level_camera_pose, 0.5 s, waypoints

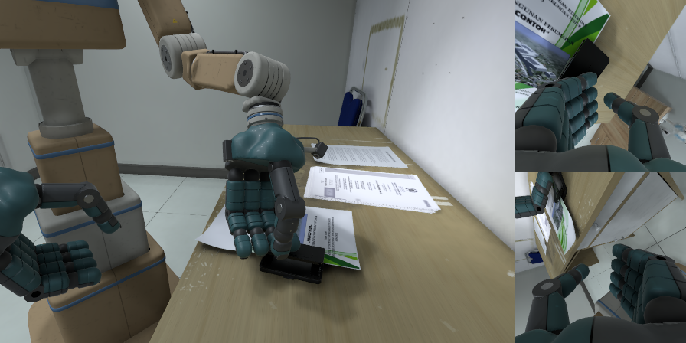R -265 284 371, 55 69 47, -53 72 -44, 41, tips 0 -35 180, 43 32 184, 14 32 184, -14 32 184, -43 32 184. L 27 267 358, 7 84 -54, 39 -52 -76, 11, tips 0 21 180, 43 -16 183, 14 -16 183, -14 -16 183, -43 -16 183. Camera 345, 0 39 92, 100 -1 0
R434571343555569547447572456041t500500500i500500500m500500500r500500500l500500500 L507567339507584446539448424011t500500500i500500500m500500500r500500500l500500500

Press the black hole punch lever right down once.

R434571343555569547447572456042 L506574340506584447540449424014i500494502m500497501r500498500l500498501
